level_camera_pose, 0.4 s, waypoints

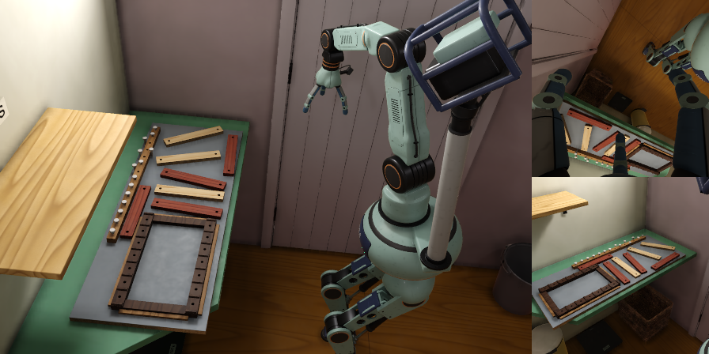R 277 988 1567, 0 100 0, 0 0 -100, 142, tips 0 -82 147, 71 41 147, -71 41 147. Base. Camera 1262, 4 65 76, 100 -6 0
R569747642500600500500500400142t500500500i500500500m500500500 B500500500

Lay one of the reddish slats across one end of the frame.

R568773642500600500500500400142
